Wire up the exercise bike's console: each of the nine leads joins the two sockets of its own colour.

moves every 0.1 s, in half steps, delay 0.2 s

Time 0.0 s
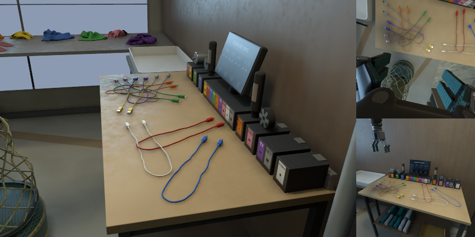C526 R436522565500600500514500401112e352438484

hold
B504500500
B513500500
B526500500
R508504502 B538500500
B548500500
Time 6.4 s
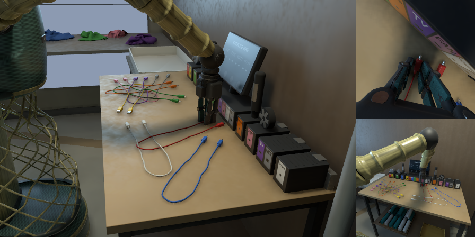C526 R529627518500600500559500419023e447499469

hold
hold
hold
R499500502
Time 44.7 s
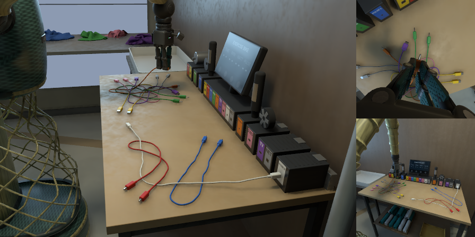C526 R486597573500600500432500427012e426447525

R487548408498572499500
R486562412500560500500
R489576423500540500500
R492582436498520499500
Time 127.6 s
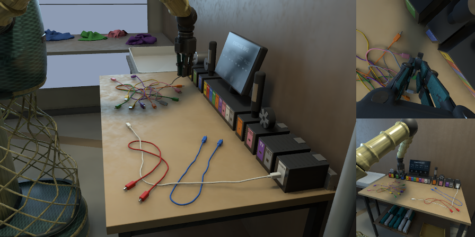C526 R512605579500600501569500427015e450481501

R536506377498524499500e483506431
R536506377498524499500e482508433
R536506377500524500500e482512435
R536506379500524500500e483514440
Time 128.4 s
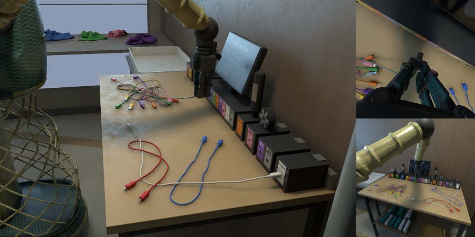C526 R527608526500600501538501407015e442486472

R534516399498520499500
R530528423498516499500
R525540459498510499500
R520544487
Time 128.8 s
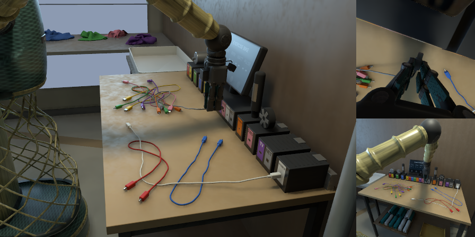C526 R535613503500600500523500403015e441492464

R510532501
R503514503
hold
hold
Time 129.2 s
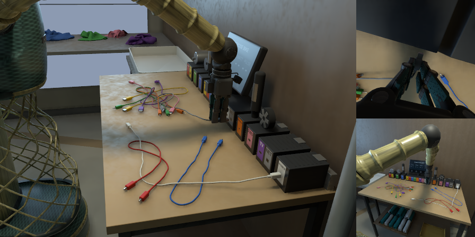C526 R537619502500600500522500403015e444496465

hold
hold
hold
hold
hold
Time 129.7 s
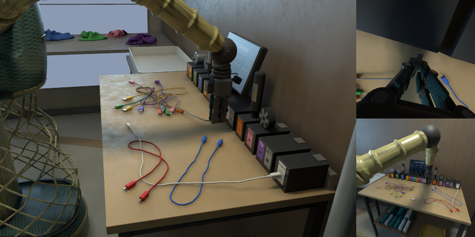C526 R537619502500600500522500403015e444496466

R499500502
R499500504
hold
R499498502
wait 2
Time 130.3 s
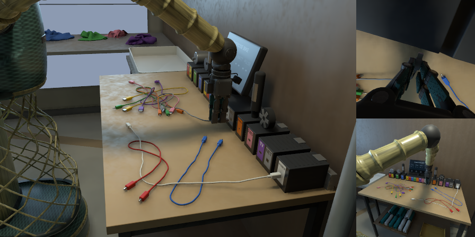C526 R537619502500600500522500403015e444496466

R505498503
R513498507
R513498507
R511500505e504510499
R512498503e504512499
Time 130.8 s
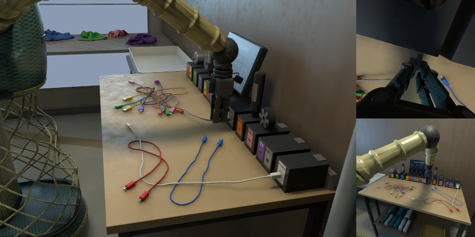C526 R539619503500600500522500403015e445497467

R512500503e505508503
Re503502505
R505498503
hold
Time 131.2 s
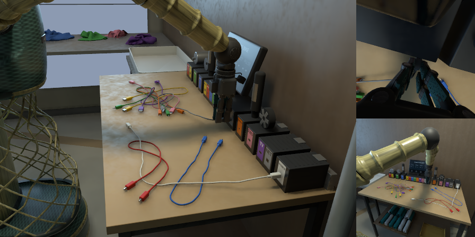C526 R540619504499600500522500403015e446498467

hold
hold
R511500505
R519500507
R523500508
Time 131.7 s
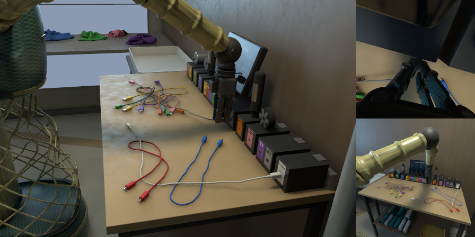C526 R541619504499600500522500402015e446499468

R525500508
R525500507
R521500506
R507500504
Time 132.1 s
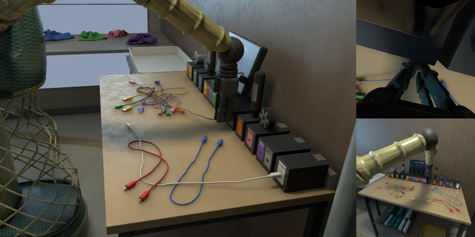C526 R542619504498600499522500402015e448500470

R497500503
R496500501
hold
hold
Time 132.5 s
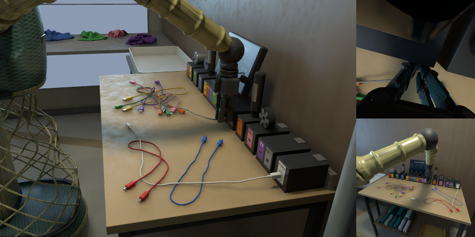C526 R543619504500600499522499402015e447499469

R497498503502498501510
R497498503502498501509
hold
hold
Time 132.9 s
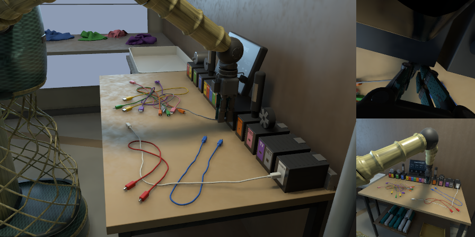C526 R543619504500600500522500403021e447499469

R498490501
R496476499
R483458502500510500500
R464448505500528500500e472452489
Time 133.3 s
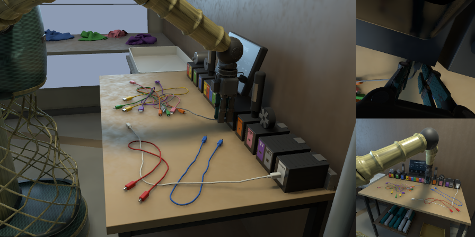C526 R542618504500600500523500403024e446497468

R443452512498548499507e465438491
R424470522498568499500
R420486537499582502517
R426494553499586502500
